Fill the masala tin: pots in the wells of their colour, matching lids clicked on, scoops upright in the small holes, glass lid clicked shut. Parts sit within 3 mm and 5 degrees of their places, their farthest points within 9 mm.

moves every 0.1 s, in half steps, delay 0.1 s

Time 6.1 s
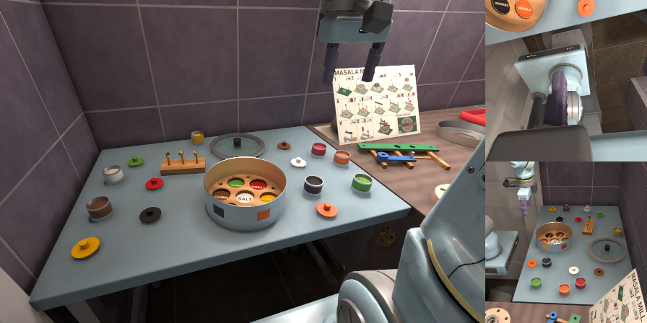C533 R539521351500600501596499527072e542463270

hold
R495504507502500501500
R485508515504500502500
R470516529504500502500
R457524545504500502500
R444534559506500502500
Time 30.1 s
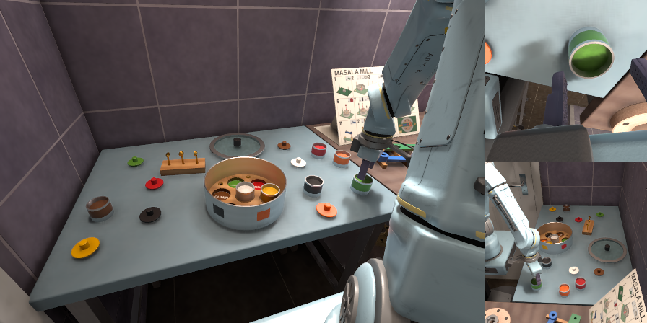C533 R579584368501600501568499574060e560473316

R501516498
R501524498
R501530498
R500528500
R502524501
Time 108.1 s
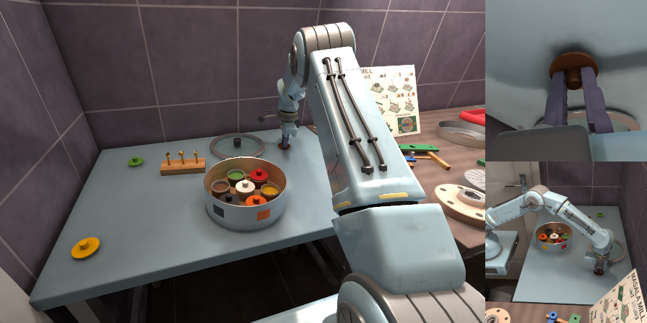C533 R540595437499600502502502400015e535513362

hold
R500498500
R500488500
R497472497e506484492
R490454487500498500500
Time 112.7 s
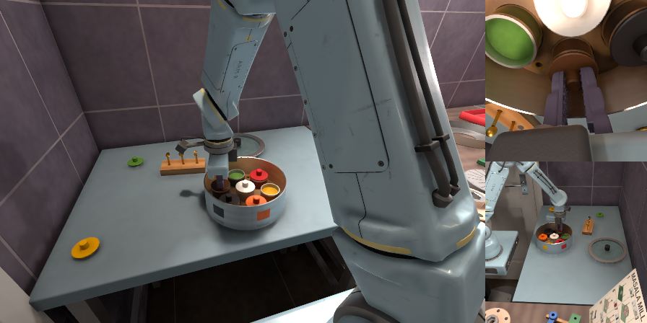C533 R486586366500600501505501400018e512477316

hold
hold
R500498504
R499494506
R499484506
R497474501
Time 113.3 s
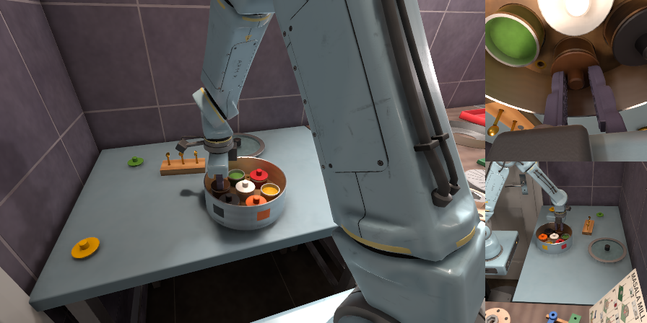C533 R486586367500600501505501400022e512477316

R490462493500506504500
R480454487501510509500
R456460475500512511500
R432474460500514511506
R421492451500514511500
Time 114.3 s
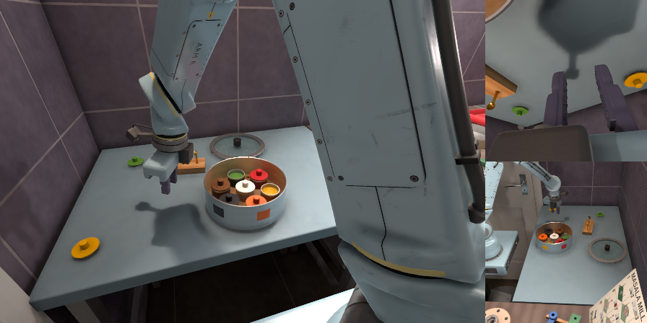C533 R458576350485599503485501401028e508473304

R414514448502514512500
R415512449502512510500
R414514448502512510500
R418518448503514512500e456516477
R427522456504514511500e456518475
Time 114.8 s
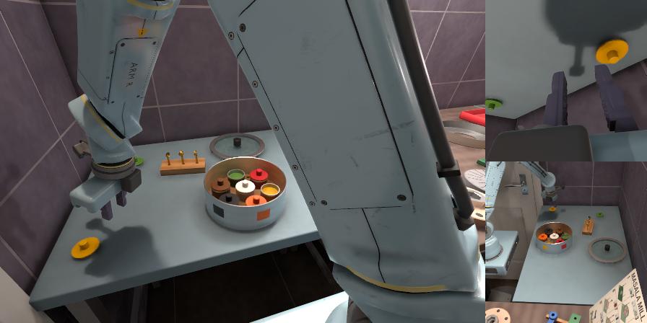C533 R434580336476597508473501404028e495477297

R443528465504512511500e454520470
R464530478503510508500e462518471
R486526492502508505500e475514483
R498516499e488506493
hold
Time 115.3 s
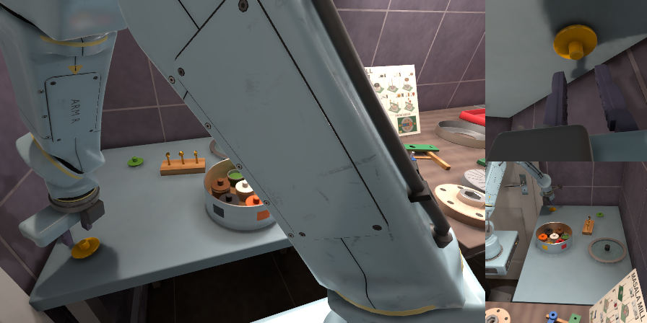C533 R421586328470595513463501407028e485482290

hold
hold
R498508499
R496516498
R497522501
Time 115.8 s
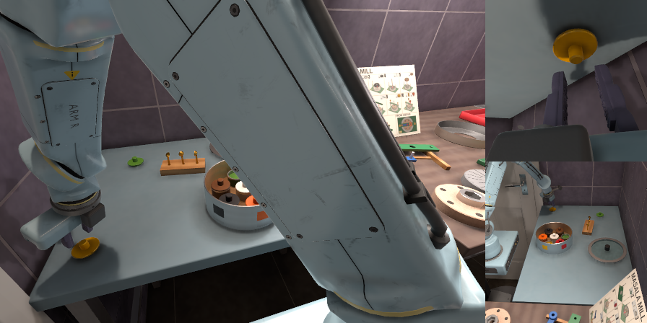C533 R421588328469594514462501408028e484482290

R500524500e485512500
R501522498
R500518496
R499512497
R497506497
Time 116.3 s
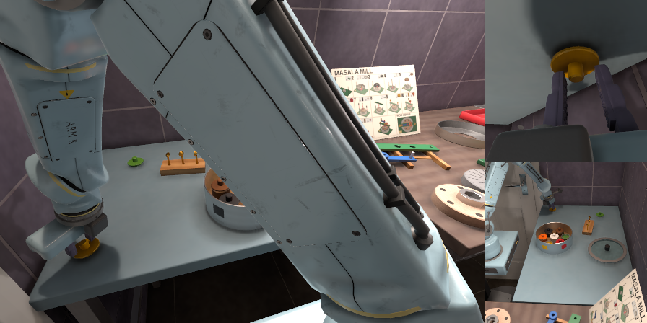C533 R420594327469594513462501408028e480485291

hold
hold
R500500500502500501472
hold
hold
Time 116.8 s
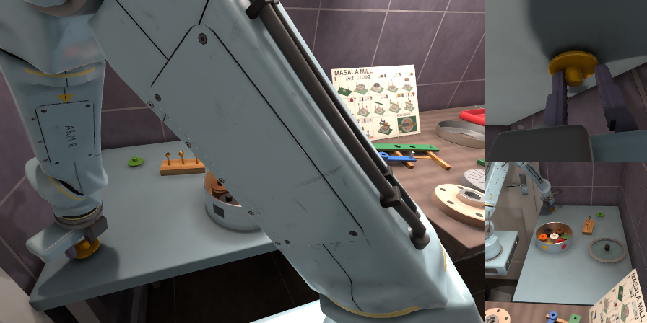C533 R420595327469594514462501408028e480485291

hold
hold
hold
R500498500
R502486501
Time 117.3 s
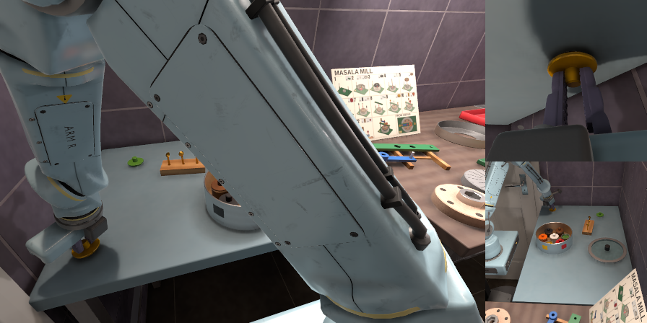C533 R420595327469594514462501408014e480485291

R504472502
R517454505
R534440512
R559438521
R579448529498500499500
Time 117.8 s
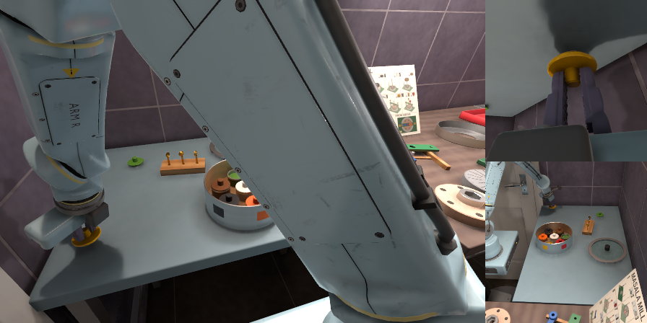C533 R424585328469594514462501408014e487480288

R592462535
R595474536
R595480536
R600486536500500500500
R598490535
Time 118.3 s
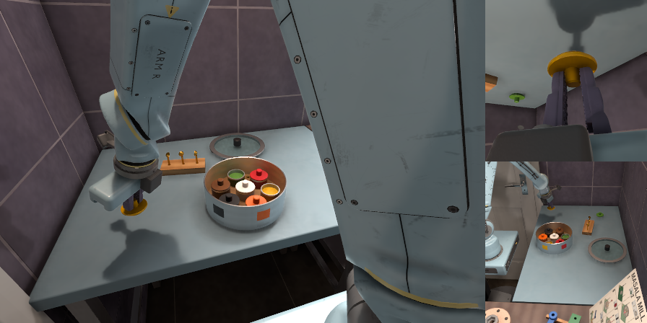C533 R449575337469594514462501408014e507470291

R601492539
R599492538
R597492537
R600492536
R602492537
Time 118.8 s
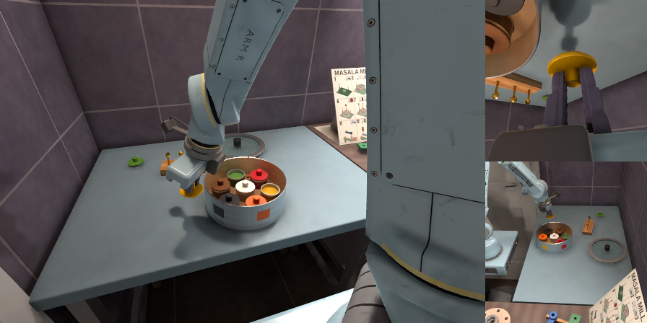C533 R476573347469594514462501407014e523466293

R599492538500498500500
R597494537
R599500538
R595508536
R581524530
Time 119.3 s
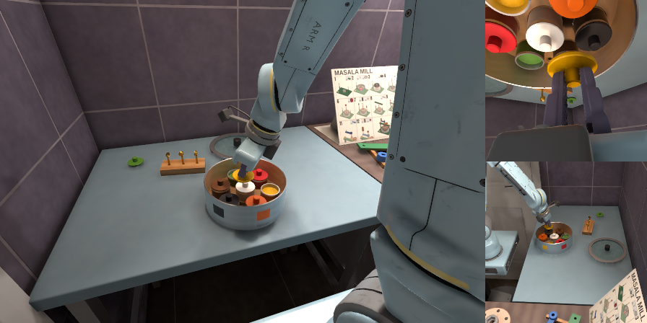C533 R501571356468594513463501407014e532465295

R564538523
R536540513
R513532506
R504518502
hold
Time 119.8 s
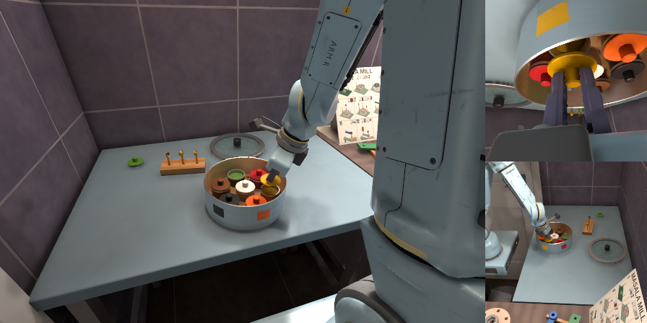C533 R518579363469594513463501407014e533468305

hold
R498500499
hold
R499506497
R499514497
R499516497
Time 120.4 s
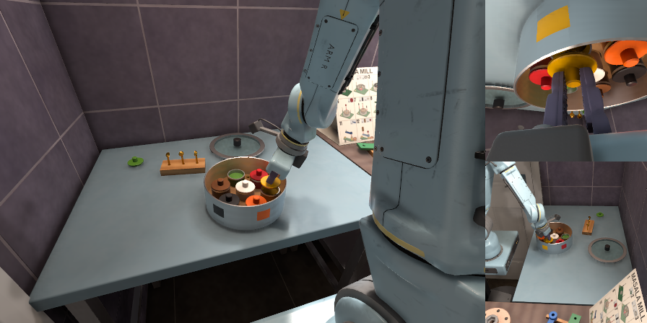C533 R518581362469594514463501407014e532468306

R498516499
R500514500
R502514501
R500516500
R498518499
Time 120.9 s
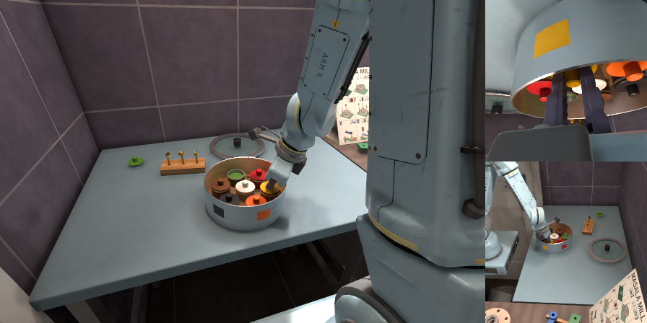C533 R518584362469594514463501407014e532469310

R497520501
R497528501
R496530500
R496534500
hold
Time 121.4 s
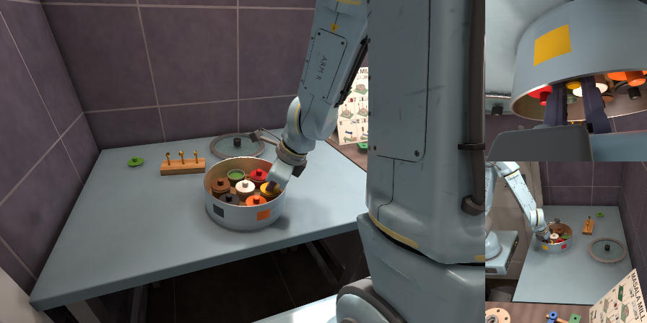C533 R518586362467594514463501407014e532470312

hold
R497518501
R498504499499500497510
R498500499499500497508
hold
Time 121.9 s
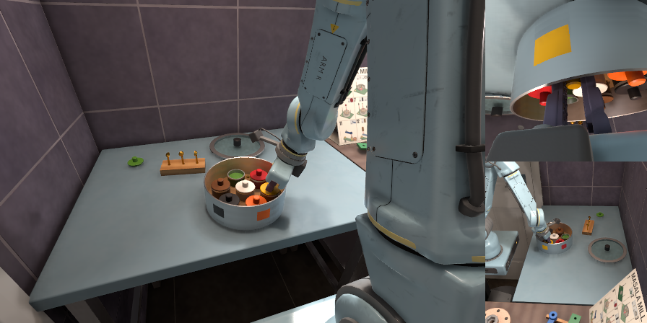C533 R518586362468594514463501407015e532470311

hold
R500500500
R501500503
R502496505
R500484504
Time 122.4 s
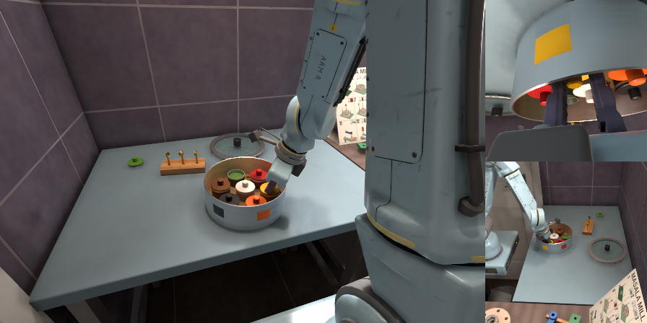C533 R518586363469594513463501407022e532470311

R498470504
R489456506501504498500
R476450511499508497500
R449458524498508495500
R424472535498510495500
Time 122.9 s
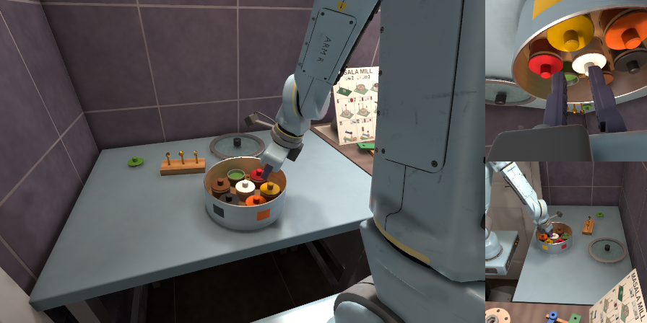C533 R514575365471595514459501409022e531467304

R408486541498510495500
R404496542497510497506
R403502543499510497500
R403506543499508497500
R403506543497508497500
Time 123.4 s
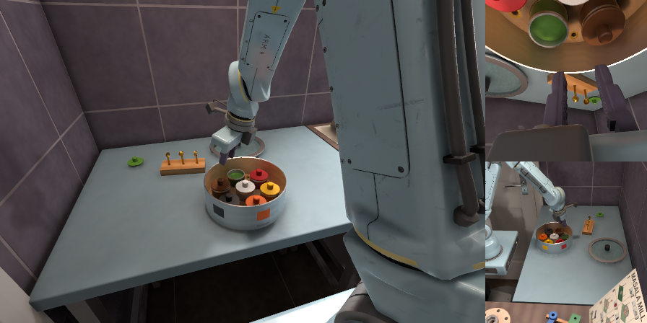C533 R489573376476596514451501413028e518471308

R403508543497510497500
R403506543499510497500
R403506543499510497500
R403506543497510497500
R406508542498508495500
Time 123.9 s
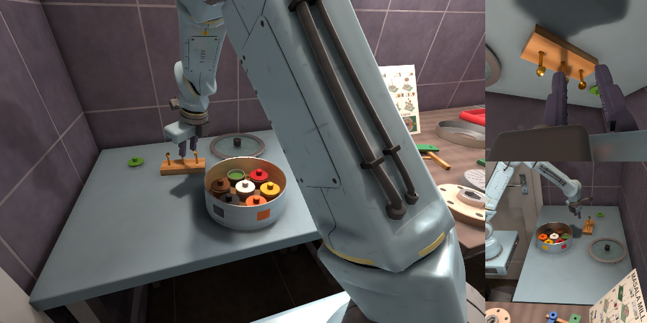C533 R462574388481597514443500418028e498482315

R403508543499508497500
R405508544499510497500
R408506543499510497500
R406508542497508497500
R418510539499506497500
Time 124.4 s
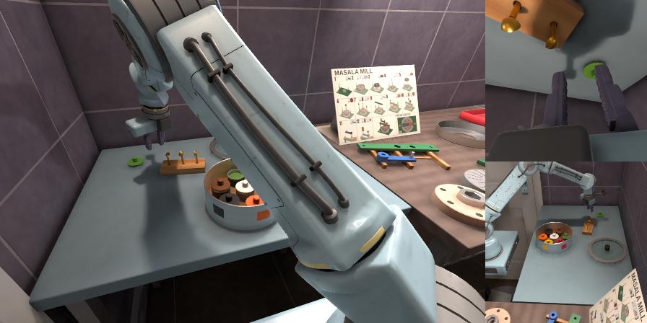C533 R436576400486598513436501423028e480500323

R430516536498506499500
R437518530498508499500
R445528527498508499500
R451538523498506499500
R469538517499506497500
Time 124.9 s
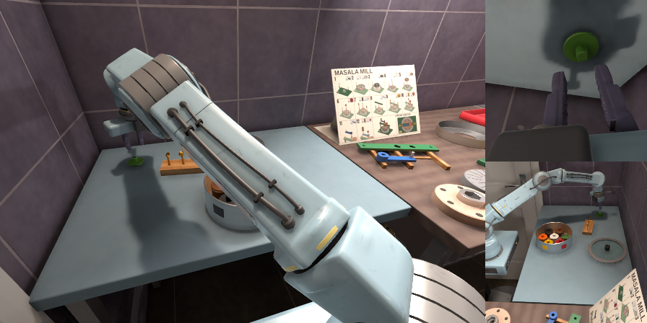C533 R417582408489599511431500428028e470524335

R483536508499506497500
R493520501
R499508502
hold
hold
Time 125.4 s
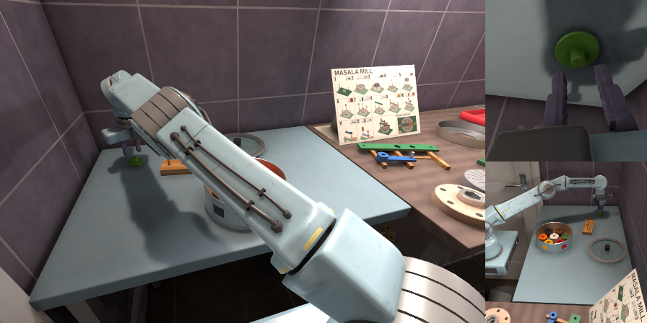C533 R414588410491599511429501430028e469536340

R499508497
R500516496
R500522496
R499522497
R498520499
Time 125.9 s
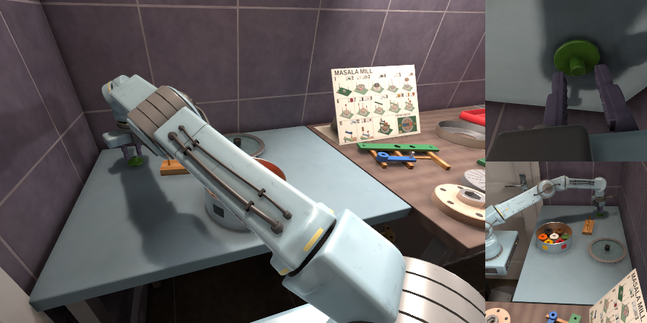C533 R414591409491599511429501430028e468536339

R497518497
R497512497
R497506497
R498502499
hold
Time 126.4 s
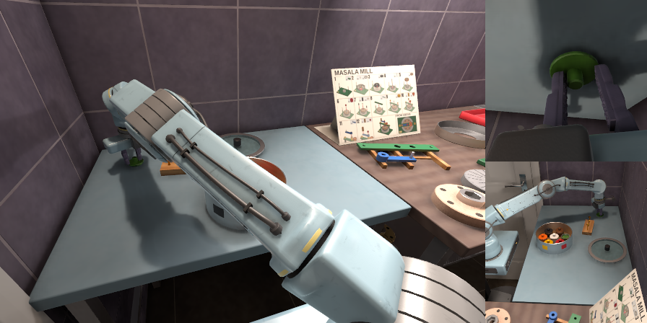C533 R414595408491599511429501430028e467537338

hold
R500500500500500500472
hold
hold
hold
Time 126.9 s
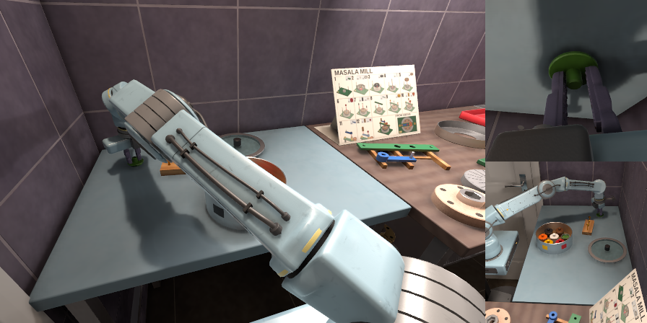C533 R413595408491599511429501430019e467537338

hold
hold
R500498500
R502486501
R504470500
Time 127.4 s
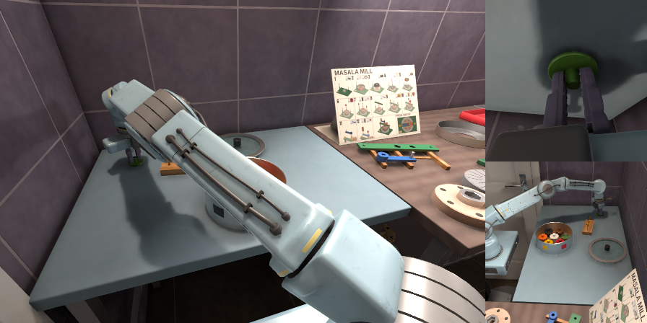C533 R413594408491599511429501430014e467537338

R518452494
R532440487500502500500
R552436481
R567446474
R581454469
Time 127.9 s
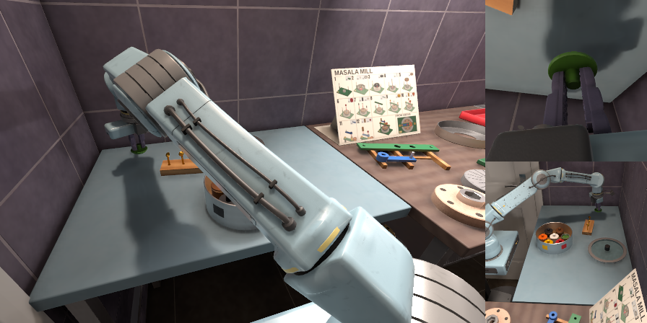C533 R422581405490599511428501431014e470522333

R590462467
R597470466
R601474463
R600478464
R600482464
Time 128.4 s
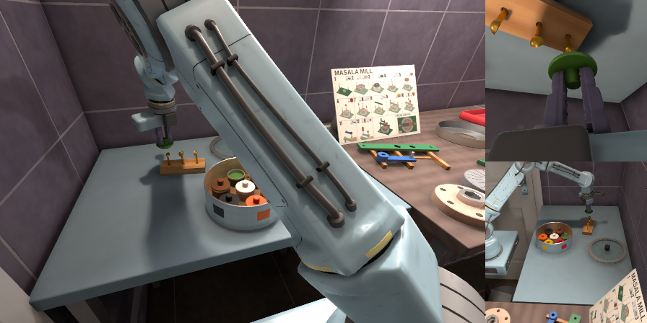C533 R445572397490599511428501430014e481497320

R600484464
R602484465
R599488466498502499500
R600494464
R597504466e561464480
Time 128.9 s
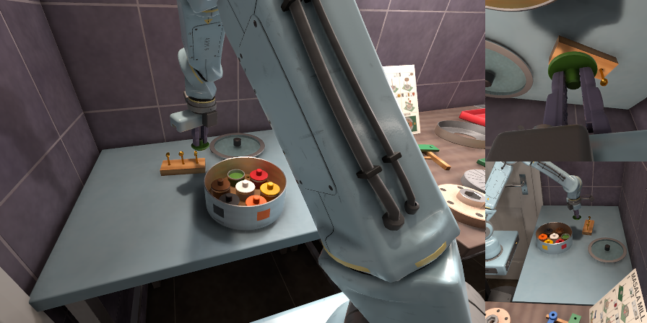C533 R475568386490599511428500431014e497481312

R595518467
R576534474
R554548480501502498500
R531548489
R513538495
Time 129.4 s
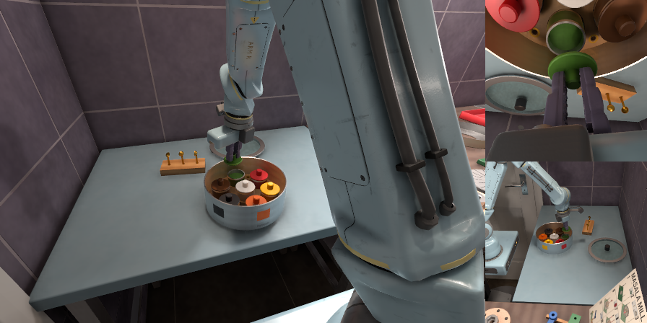C533 R495575379491599511427501431014e508475309

R504522500
hold
R500500500
R500500500
hold
R500506500
R500512500
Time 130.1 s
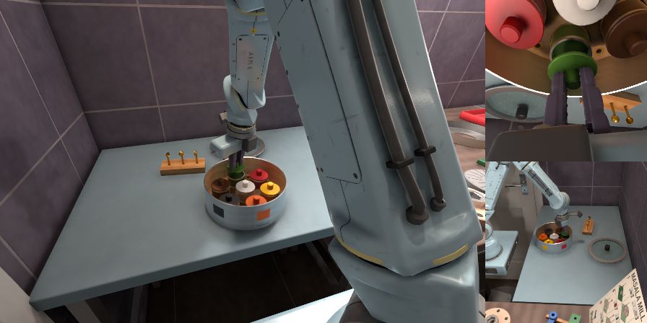C533 R497581378491599511427501431014e508476312

R500514500
R500516500
R501516498
R501514498
R500514500
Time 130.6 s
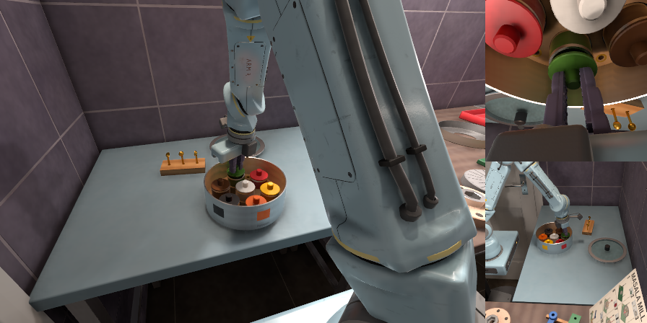C533 R497584378491599511427501431014e507478314

R499518502
R499520502
R499526502
R499532502
R499534502
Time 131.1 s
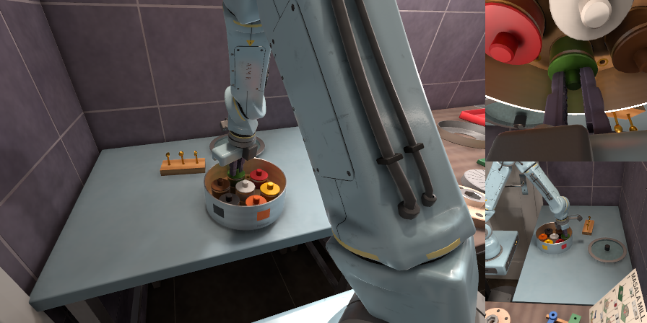C533 R497586378490599511427500431014e506478316

R499536502
hold
hold
R500518500
R500504500499500497510
R500500500499500497508
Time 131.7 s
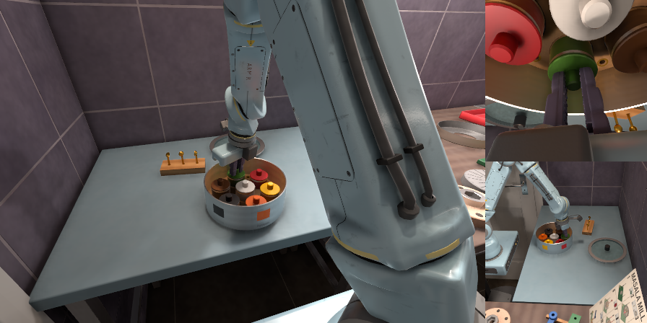C533 R497586378490599511427500431014e507478316

hold
hold
hold
R501500503
R505496504
R505486504
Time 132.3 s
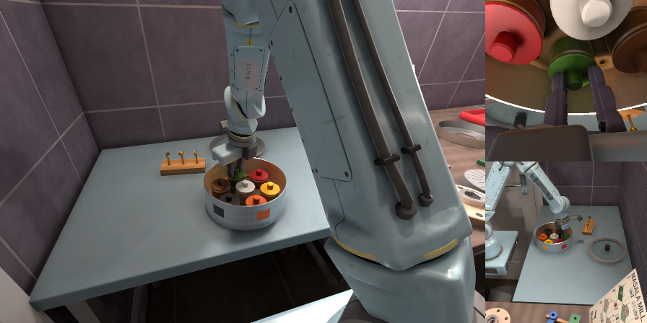C533 R497586378491599511427501431022e506478315

R501474503500498500500
R492462503498486499500
R483454508498474499500
R471460516499468497500
R463470521497466497503
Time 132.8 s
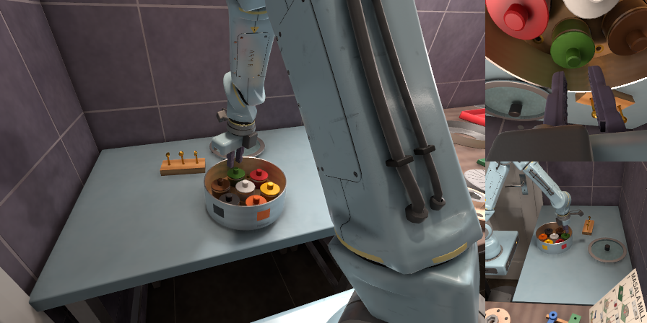C533 R496578380490599509435500424022e508476313

R455482524497464497500
R452488525497466497500
R450494526497466497500
R450496526499464497500
R450498526499464497500
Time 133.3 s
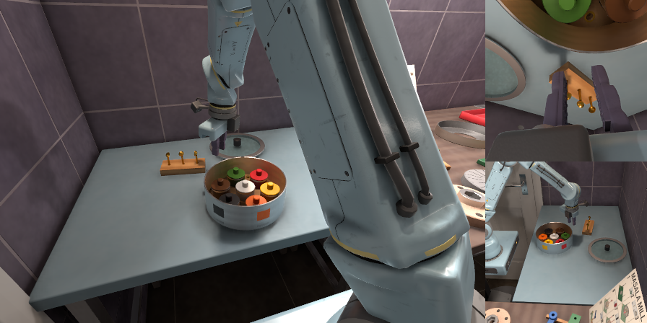C533 R484572386492600504462500407025e505480317

R450500524499466497500
R450502524499466497500
R452504525499466497500
R450504526499466497500
R450504524501466498500
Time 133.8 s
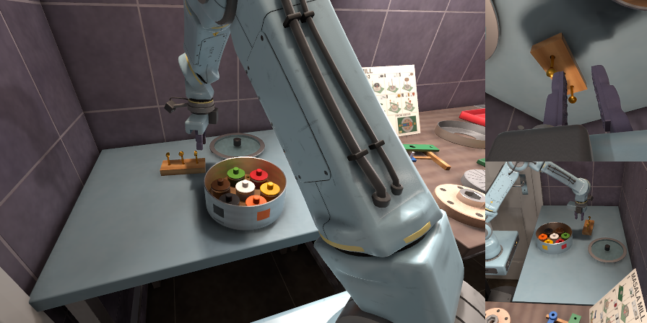C533 R470572393494600500495500400025e499487324

R451504523502466496500
R451506523502466496500
R451514523501466498500
R456520522501466498500
R468526514501472498500
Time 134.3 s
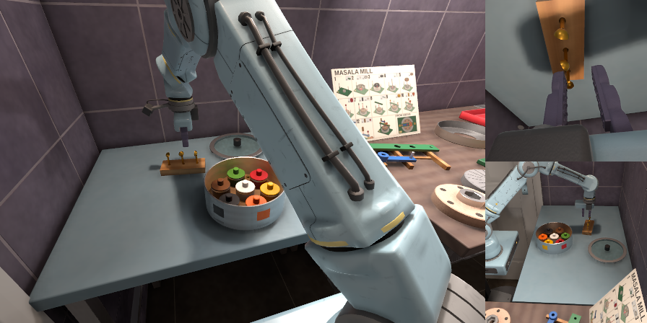C533 R457574400498600499528500404025e493496332

R484526506501480498500
R495514502501490498500
hold
hold
hold
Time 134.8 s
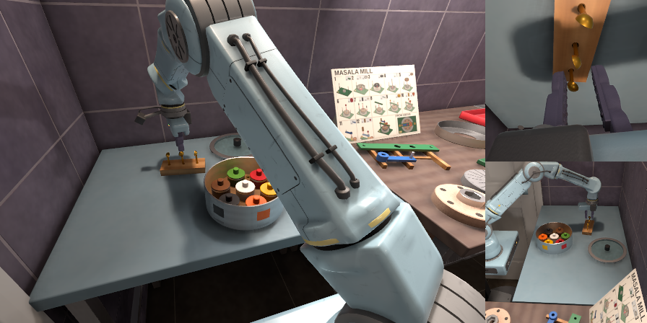C533 R452579402500600499543500410025e490502335

hold
R503506499502488501500
R503512499504476502500
R501520498502472501500
R499526497500476500500
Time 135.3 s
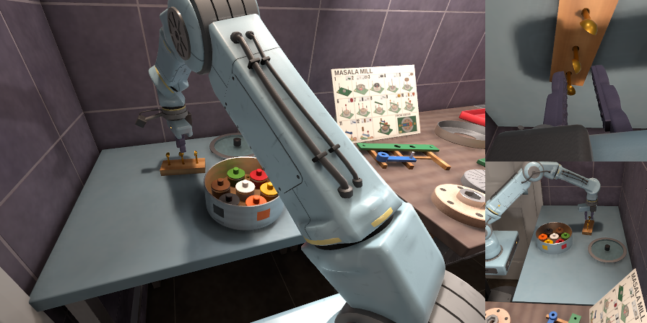C533 R453580402499600501553501415025e490501335

R502524496500486500500
R505516493
R506508492
R503502493
R502500494
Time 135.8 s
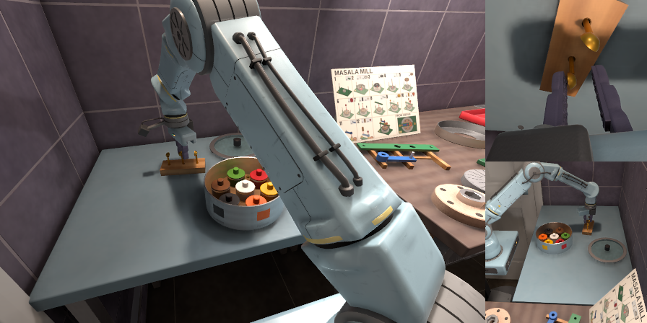C533 R453585400499600501560501420025e491501336

hold
hold
R500500500500500500490
hold
hold
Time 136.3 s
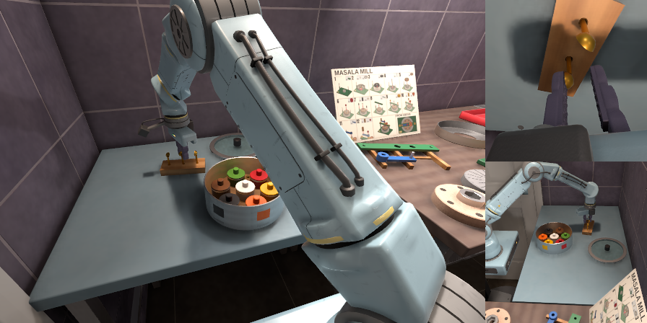C533 R454585400499600501560501420024e491501335

hold
R500500500500500500485
hold
hold
hold
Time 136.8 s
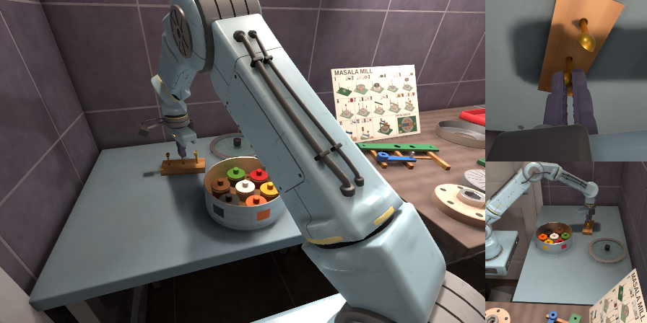C533 R454585400499600501560501420006e491501335

hold
hold
R500498500
R500486500
R500468500
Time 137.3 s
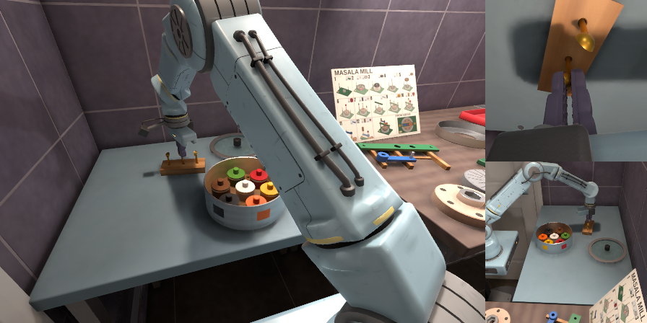C533 R454585400499600501560501420005e491501335

R503444499
R508428497500502500500
R529424488500506500500
R553434479500508500500
R579448468500508500500
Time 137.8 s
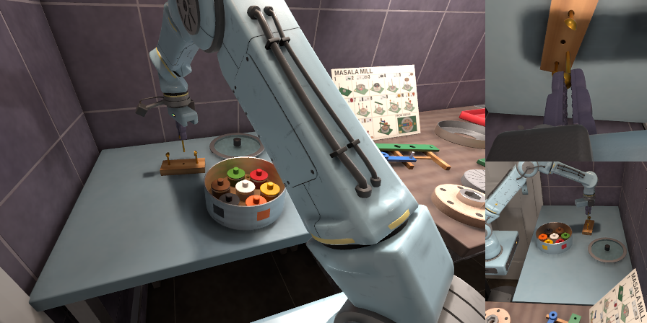C533 R458568398499600501558502418005e495494331

R593464461498508499500
R598476459498508499500
R603486457501508498500
R601494456501508498500
R601500458498508499500
